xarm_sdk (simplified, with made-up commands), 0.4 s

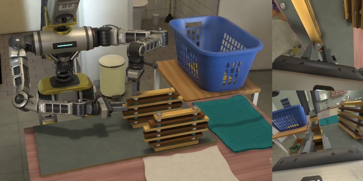R 443 211 130, 1 99 -11, 100 -1 0, 27. L 443 269 206, 0 0 -100, 82 -57 0, 33. Base. Camera 1993 -218 1112, -83 26 -49, 30 95 1
right.set_servo_cartesian([442.9, 210.7, 130.0, -178.5, -83.8, 88.2])
right.set_gripper_position(210)
left.set_servo_cartesian([443.3, 269.1, 205.6, 179.9, 0.0, 55.5])
left.set_gripper_position(253)
base.move(0.0, 0.0, 0.0)

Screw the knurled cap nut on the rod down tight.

right.set_servo_cartesian([443.0, 210.6, 130.4, -178.8, -83.7, 88.5])
right.set_gripper_position(180)
left.set_servo_cartesian([443.3, 269.3, 206.3, 179.9, 0.0, 106.2])
